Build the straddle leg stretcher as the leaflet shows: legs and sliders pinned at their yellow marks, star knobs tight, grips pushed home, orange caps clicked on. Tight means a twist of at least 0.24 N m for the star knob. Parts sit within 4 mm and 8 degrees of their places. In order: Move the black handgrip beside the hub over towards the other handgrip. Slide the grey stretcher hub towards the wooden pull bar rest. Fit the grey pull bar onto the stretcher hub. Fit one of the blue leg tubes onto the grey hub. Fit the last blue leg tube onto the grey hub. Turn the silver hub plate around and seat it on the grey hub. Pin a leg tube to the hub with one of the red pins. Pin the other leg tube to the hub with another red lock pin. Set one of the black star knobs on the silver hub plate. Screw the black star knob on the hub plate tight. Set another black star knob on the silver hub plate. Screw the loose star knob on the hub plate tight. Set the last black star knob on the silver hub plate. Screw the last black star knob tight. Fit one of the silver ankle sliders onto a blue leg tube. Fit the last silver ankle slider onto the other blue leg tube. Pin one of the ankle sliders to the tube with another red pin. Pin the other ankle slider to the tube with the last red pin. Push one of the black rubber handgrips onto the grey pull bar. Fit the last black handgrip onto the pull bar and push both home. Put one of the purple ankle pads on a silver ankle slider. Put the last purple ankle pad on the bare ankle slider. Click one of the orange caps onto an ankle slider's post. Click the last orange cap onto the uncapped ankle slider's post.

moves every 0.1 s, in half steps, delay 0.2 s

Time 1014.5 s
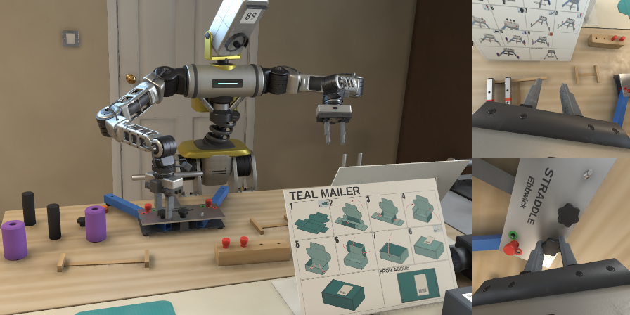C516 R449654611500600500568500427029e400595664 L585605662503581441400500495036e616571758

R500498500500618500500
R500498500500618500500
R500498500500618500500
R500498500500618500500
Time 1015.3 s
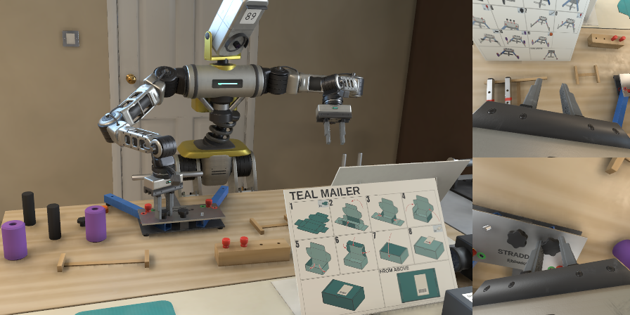C516 R449654611500600500415500447029e401599665 L585605662503581441400501495036e616571758

R501498502500618500500
R501498502500618500500
R501498502500618500500
R501498502500618500500
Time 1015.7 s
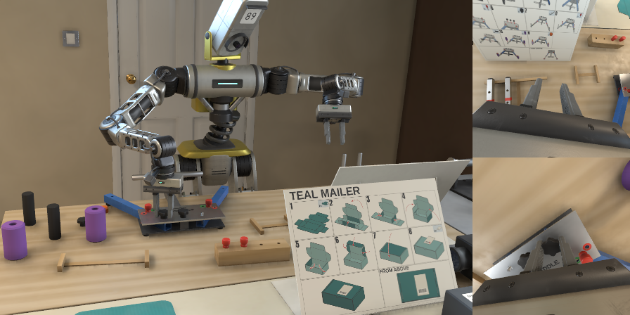C516 R449654611500600500405500531029e402602666 L585605662503581441400501495036e616571758

R501498502500616500500e506512504
R502498499500616500500
R502498499500618500500
R502498499500610500500
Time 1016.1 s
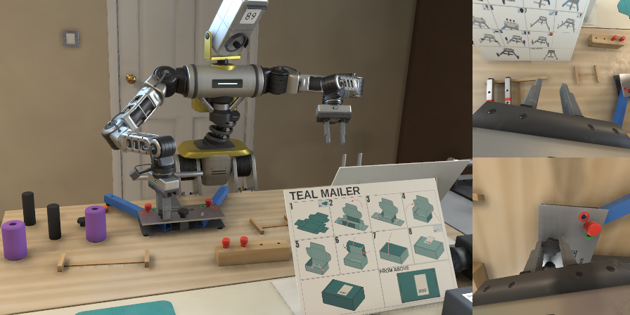C516 R449654611500600500463500593029e404606668 L585605662503581441400501495036e616571758

R502496499500568500500
R502496499500526500500
hold
hold
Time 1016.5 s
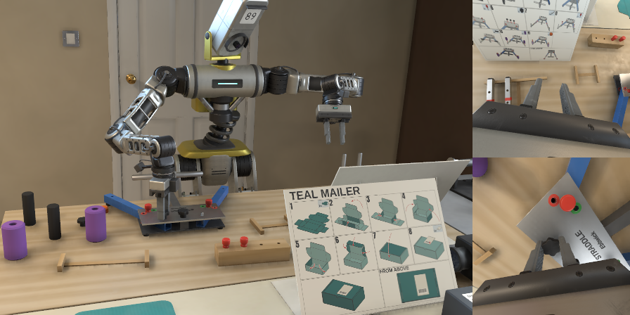C516 R449654611500600500523500597029e406609669 L585605662503581441400501495036e616571758

R502496499500498500513
hold
hold
hold
